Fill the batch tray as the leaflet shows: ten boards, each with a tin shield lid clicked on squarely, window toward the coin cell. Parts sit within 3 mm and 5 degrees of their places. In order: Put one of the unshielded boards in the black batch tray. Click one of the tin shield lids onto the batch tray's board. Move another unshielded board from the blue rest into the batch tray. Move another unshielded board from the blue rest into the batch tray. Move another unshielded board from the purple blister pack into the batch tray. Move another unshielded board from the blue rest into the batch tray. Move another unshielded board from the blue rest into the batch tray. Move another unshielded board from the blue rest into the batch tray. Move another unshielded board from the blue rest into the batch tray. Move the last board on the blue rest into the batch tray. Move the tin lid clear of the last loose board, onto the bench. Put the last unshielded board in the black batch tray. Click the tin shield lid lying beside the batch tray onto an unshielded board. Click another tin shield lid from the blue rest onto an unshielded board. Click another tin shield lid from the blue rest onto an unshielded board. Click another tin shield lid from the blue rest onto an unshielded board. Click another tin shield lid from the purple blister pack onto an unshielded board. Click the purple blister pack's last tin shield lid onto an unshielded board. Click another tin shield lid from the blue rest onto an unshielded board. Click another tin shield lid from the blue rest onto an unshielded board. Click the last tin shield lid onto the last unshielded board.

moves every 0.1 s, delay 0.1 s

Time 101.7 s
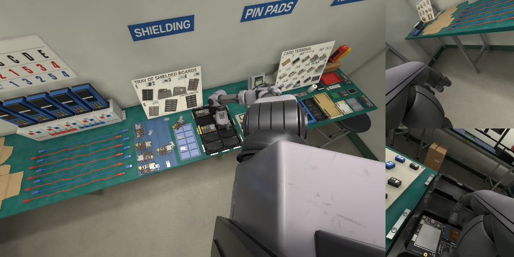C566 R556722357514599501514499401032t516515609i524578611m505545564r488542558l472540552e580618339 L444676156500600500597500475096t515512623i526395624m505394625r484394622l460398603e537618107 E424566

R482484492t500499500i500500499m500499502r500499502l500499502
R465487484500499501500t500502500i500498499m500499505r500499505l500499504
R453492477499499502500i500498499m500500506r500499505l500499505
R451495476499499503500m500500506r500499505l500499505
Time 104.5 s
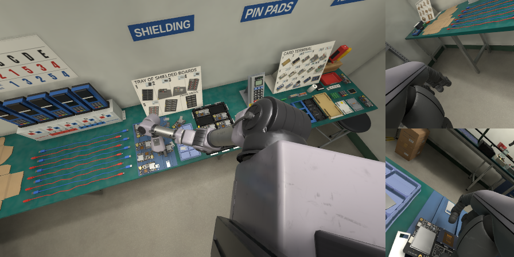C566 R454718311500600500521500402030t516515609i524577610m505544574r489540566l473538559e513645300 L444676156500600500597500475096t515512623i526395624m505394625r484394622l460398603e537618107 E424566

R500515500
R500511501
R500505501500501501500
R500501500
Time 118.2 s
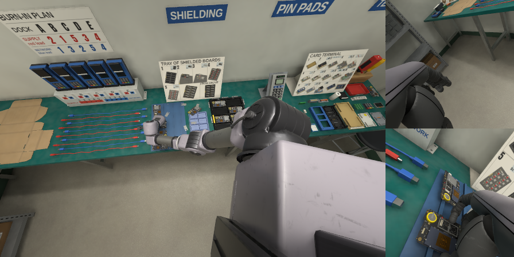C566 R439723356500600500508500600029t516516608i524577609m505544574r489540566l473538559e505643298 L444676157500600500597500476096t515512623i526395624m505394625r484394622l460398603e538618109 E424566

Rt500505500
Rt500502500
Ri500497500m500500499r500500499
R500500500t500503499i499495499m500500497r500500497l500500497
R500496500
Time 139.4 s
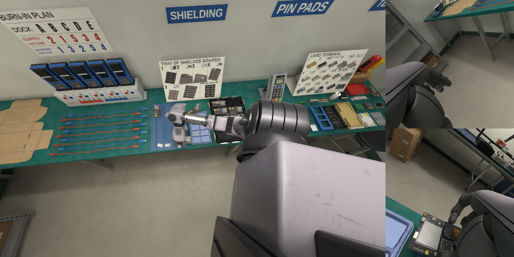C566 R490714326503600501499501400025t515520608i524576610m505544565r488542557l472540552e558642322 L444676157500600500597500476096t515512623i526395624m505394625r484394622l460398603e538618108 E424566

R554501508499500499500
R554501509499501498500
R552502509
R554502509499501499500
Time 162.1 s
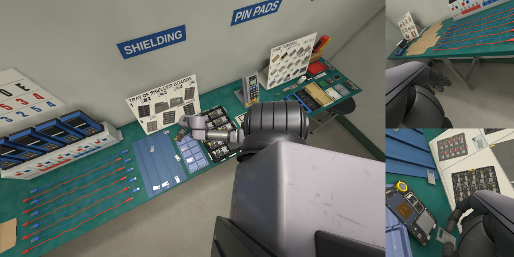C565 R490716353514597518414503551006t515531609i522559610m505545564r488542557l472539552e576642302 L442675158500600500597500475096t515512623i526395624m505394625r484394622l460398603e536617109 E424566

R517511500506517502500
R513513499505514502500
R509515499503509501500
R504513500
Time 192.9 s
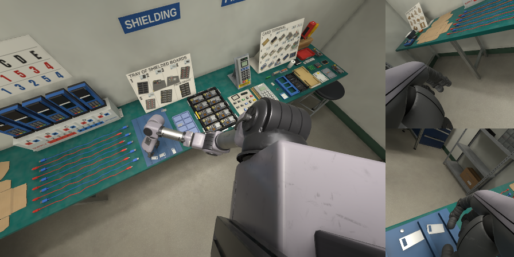C566 R441711306499600500457500410012t516527608i523566610m505543574r489540566l473538559e521647298 L448675157500600500597500476096t515512623i526395624m505394625r484394622l460398603e542618109 E424566

R484508479500469499500
R487509483500475499500
R491510489500483500500
R497507495500492500500
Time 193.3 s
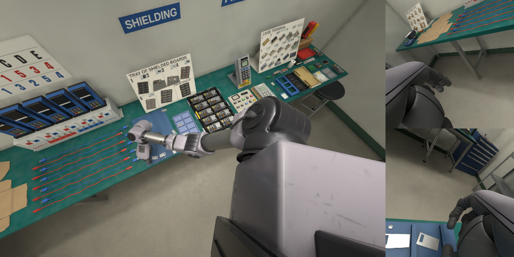C566 R436715298500600500492500400012t516527608i523566610m505543574r489540566l473538559e504641294 L448675157500600500597500476096t515512623i526395624m505394625r484394622l460398603e542618109 E424566

hold
hold
R500500500
R500501500
R502506501
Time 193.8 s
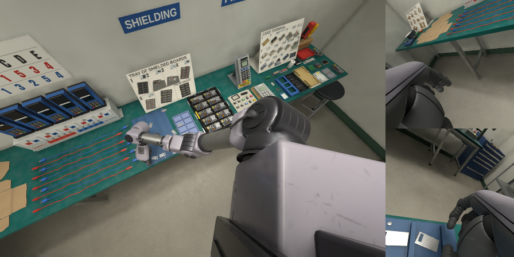C566 R436716298500600500494500400012t516527608i523566610m505543574r489540566l473538559e502640294 L448675157500600500597500476096t515512623i526395624m505394625r484394622l460398603e542617109 E424566

R504511503
R506515503
R505516502501500500500
R503514501
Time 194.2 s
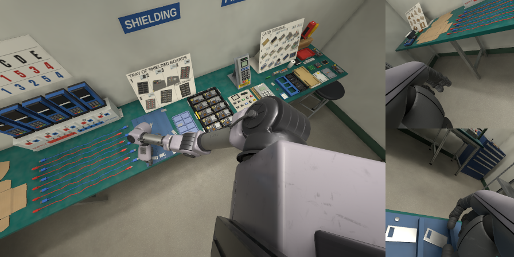C566 R438722299500600500494500400012t516527608i523566610m505543574r489540566l473538559e501639295 L448675157500600500597500476096t515512623i526395624m505394625r484394622l460398603e542617109 E424566

R500509500
R500504501
hold
hold
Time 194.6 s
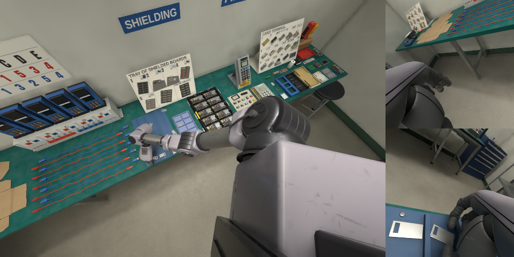C566 R438724299500600500494500400013t516527608i523566610m505543574r489540566l473538559e500638296 L448675157500600500597500476096t515512623i526395624m505394625r484394622l460398603e542618109 E424566

Rt500502500i500498500
Rt500506500i500495500
Rt500505500
Ri500495500
Ri500495500
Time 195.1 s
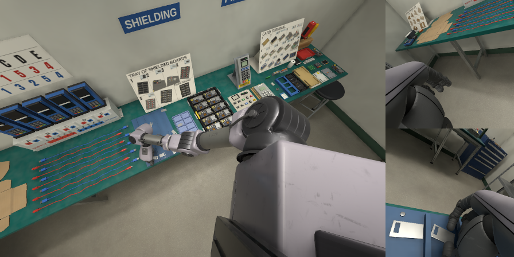C566 R438724299500600500494500400005t516532608i522562610m505543574r489540566l473538559e500638296 L448675157500600500597500476096t515512623i526395624m505394625r484394622l460398603e542617109 E424566

Rt500501500i500495500
Rt500498499i500499499
Rt501502498i500497498m500500497r500500497l500500498
hold
R500496500t501505499i500496499m500500497r500500497l500500497
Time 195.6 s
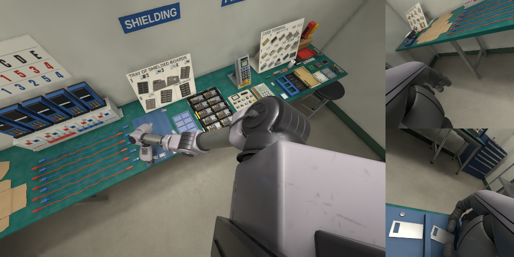C566 R438724299500600501494501400006t516531608i522560609m505544572r489540565l473538558e500638296 L448675157500600500597500476096t515512623i526395624m505394625r484394622l460398603e542617109 E424566

R500491500m500500497r500500497
R500486500m500500497r500500497l500500498
R500484500m500500497r500500497l500500498
R500489500
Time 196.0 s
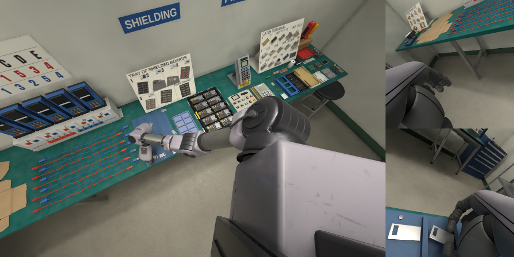C566 R438720299500600501494501400005t516531608i522560610m505544569r489540561l473538556e504641295 L448675157500600500597500476096t515512623i526395624m505394625r484394622l460398603e542617109 E424566

Rt500504498m500500497r500501498l500501498
R500499500
hold
Rm500501499r500501498l500501499
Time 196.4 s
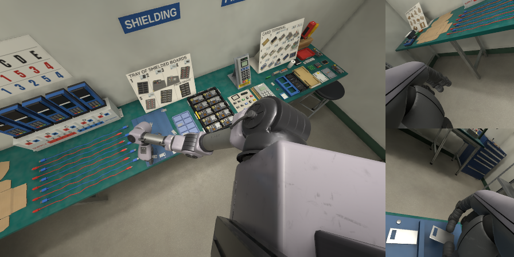C566 R438718299500600501494501400005t515531608i522560610m505544565r488541559l473538553e504641295 L448675157500600500597500476096t515512623i526395624m505394625r484394622l460398603e542617109 E424566

hold
R504499503500503500500
R508497507500508500500
R515497511500513500500
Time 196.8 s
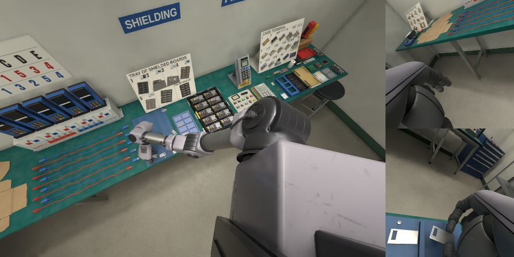C566 R440717301500600501489501401006t515531608i522560610m505545565r488542557l472539553e508643295 L448675157500600500597500476096t515512623i526395624m505394625r484394622l460398603e542617109 E424566

R519497514499516500500
R522498516499517500500
R523498517500518501500
R522499517500519501500
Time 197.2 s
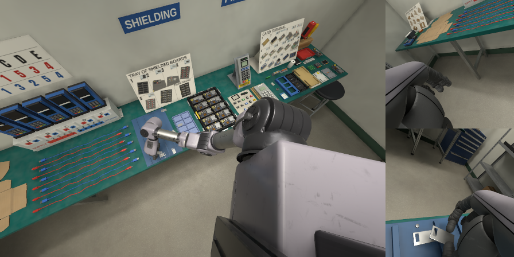C566 R448716307500600500465500407006t515531608i522560610m505545565r488542557l472539553e525648299 L448675157500600500597500476096t515512623i526395624m505394625r484394622l460398603e542617109 E424566

R523499517499519500500
R522499517499519500500
R522500517500519501500
R523500517500518501500
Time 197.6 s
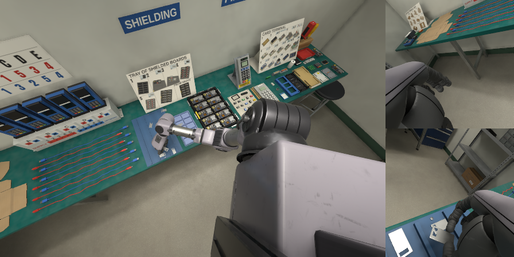C566 R458716315500600500439500420006t515531608i522560610m505545565r488542557l472539553e542649305 L448675157500600500597500476096t515512623i526395624m505394625r484394622l460398603e542617109 E424566

R523500517500519501500
R522500518500519500500
R522500517500519500500
R521500517500518501500
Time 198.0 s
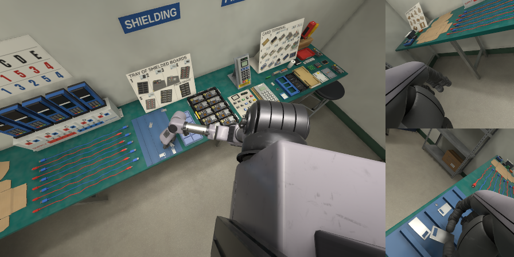C566 R468715322499600500419500441006t515531608i522560610m505545565r488542557l472539553e558647310 L448675157500600500597500476096t515512623i526395624m505394625r484394622l460398603e542617109 E424566

R522500517500518501500
R523500517500518501500
R522500517500519501500
R522501517500519500500
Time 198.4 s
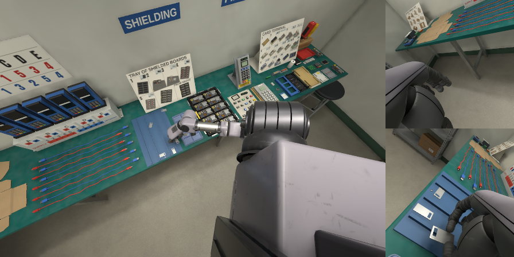C566 R477715330498600500406498465006t515531608i522560610m505545565r488542557l472539553e572642314 L448675157500600500597500476096t515512623i526395624m505394625r484394622l460398603e542617109 E424566

R523501517500519500500
R523500517500519501500
R522500517500519501500t501504499i499495497
R522501516500518500500
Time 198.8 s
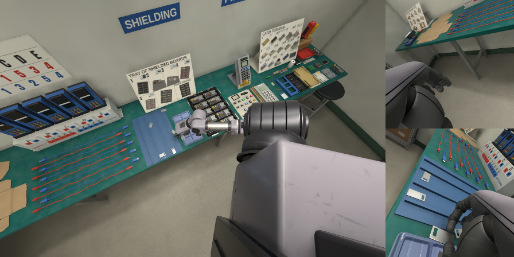C566 R487715337498600500400498493006t515531608i522560610m505545565r488542557l472539553e582637315 L448675157500600500597500476096t515512623i526395624m505394625r484394622l460398603e542617109 E424566

R522501517500519500500
R522501517500519500500
R522501517500519500500
R522501516500519501500
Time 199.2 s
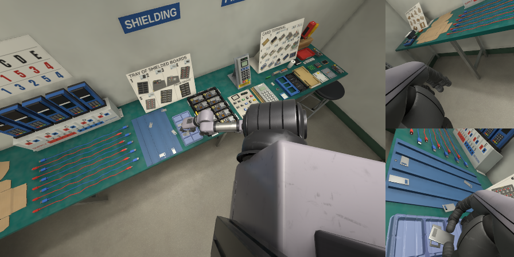C566 R496716345498600500402498521006t515531609i522559609m505545565r488542557l472539553e590633316 L448675157500600500597500476096t515512623i526395624m505394625r484394622l460398603e542617109 E424566

R523502517500519501500
R523502517500519500500
R522501517500519500500
R522501517500519500500
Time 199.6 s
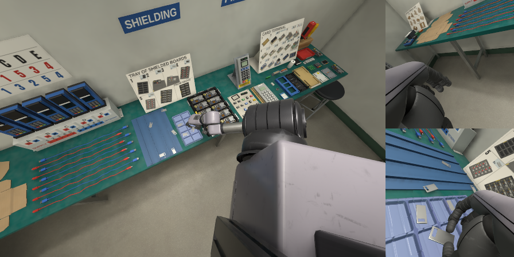C566 R506716352497600500412497547006t515531609i522559609m505545565r488542557l472539553e595628316 L448675157500600500597500476096t515512623i526395624m505394625r484394622l460398603e542617109 E424566

R522502517500519501500
R522502517499520501500
R522502517499519500500
R522502518500519500500
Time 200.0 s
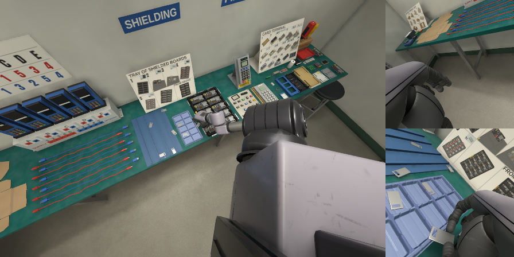C566 R515717359497600500429498570006t515531609i522559609m505545565r488542557l472539553e598625318 L448675157500600500597500476096t515512623i526395624m505394625r484394622l460398603e542617109 E424566

R521502517500519501500
R522502517500519500500
R523502517499519500500
R521503516499519500500
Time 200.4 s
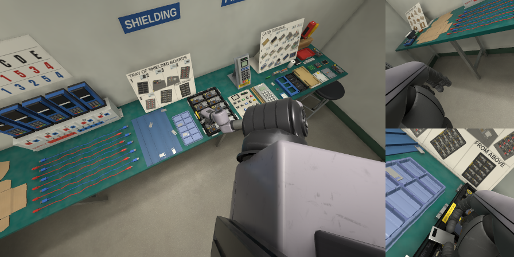C566 R525717367496600500451498587006t515531609i522559609m505545565r488542557l472539553e600622320 L448675157500600500597500476096t515512623i526395624m505394625r484394622l460398603e542617109 E424566

R520504516500518500500
R516505512500514500500
R512505509500509500500
R506503505500505500500
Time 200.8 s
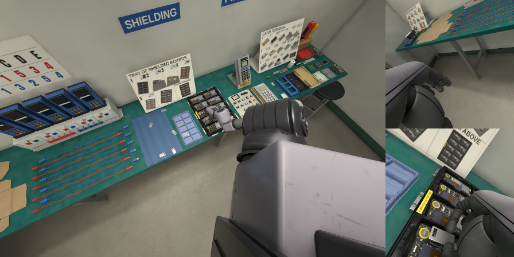C566 R532719372496600500470499595006t515531609i522559609m505545565r488542557l472539553e599621321 L448675157500600500597500476096t515512623i526395624m505394625r484394622l460398603e542617109 E424566

R502501501
Rt502506497i500496498
hold
hold
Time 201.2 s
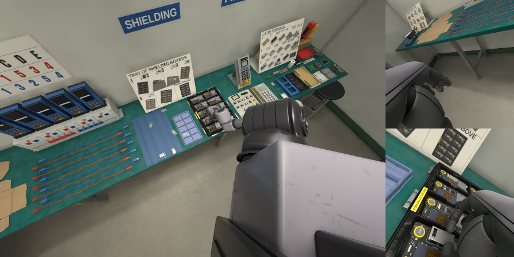C566 R532720373496600500472498596006t516531609i522560610m505545565r488542557l472539553e599621321 L448675157500600500597500476096t515512623i526395624m505394625r484394622l460398603e542617109 E424566

R499502500498500500500
R499505500496499501500
R500506500497499501500t501505498
R501507500498500501500t501503499i500496499
